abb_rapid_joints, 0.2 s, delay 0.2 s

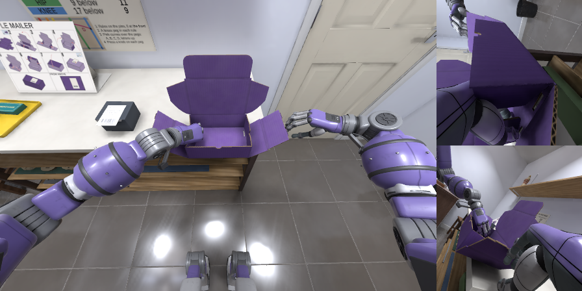R joints 41 42 0 79 112 -79 -80, 493 -267 83, 21 55 -80, 29 75 59, 25, tips 15 27 125, 21 66 126, 4 66 125, -12 68 122. L joints 51 43 -51 110 24 -36 -35, 540 103 20, 74 13 -66, -18 98 -1, 0, tips 15 -35 125, 21 -47 125, 4 -50 123, -13 -49 122. Torso joints 427. Base. Head 0 56. Camera 157 0 492, 56 0 -83, 0 -100 0
T_ROB_R: MoveAbsJ [41.0,41.7,0.3,78.6,112.1,-79.3,-80.0], vmax, fine, tool0;
T_ROB_R: g_MoveTo 24.8;
T_ROB_R: Set_thumb [15.3,26.6,124.6];
T_ROB_R: Set_index [20.7,66.2,125.7];
T_ROB_R: Set_middle [3.9,66.5,125.3];
T_ROB_R: Set_ring [-12.4,67.6,121.5];
T_ROB_L: MoveAbsJ [51.3,42.9,-50.8,109.5,23.9,-35.9,-35.5], vmax, fine, tool0;
T_ROB_L: g_MoveTo 0.0;
T_ROB_L: Set_thumb [14.9,-35.1,124.5];
T_ROB_L: Set_index [21.5,-47.2,124.6];
T_ROB_L: Set_middle [4.3,-50.3,123.1];
T_ROB_L: Set_ring [-12.8,-49.4,122.2];
Set_torso [427.3];
Set_base [0.0,0.0,0.0];
Set_head [0.0,56.0];

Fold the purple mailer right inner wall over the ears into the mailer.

T_ROB_R: MoveAbsJ [42.0,40.6,-0.5,79.7,112.3,-79.4,-79.1], vmax, fine, tool0;
T_ROB_R: g_MoveTo 25.0;
T_ROB_R: Set_thumb [15.4,26.3,124.7];
T_ROB_R: Set_index [20.7,66.4,125.7];
T_ROB_R: Set_middle [3.9,66.6,125.3];
T_ROB_R: Set_ring [-12.5,68.4,121.6];
T_ROB_L: MoveAbsJ [51.1,42.4,-51.3,107.5,23.7,-35.0,-36.0], vmax, fine, tool0;
T_ROB_L: g_MoveTo 0.5;
T_ROB_L: Set_thumb [17.2,-53.8,117.8];
T_ROB_L: Set_index [19.9,-40.8,121.5];
T_ROB_L: Set_middle [4.3,-49.8,123.2];
T_ROB_L: Set_ring [-12.2,-46.6,120.9];
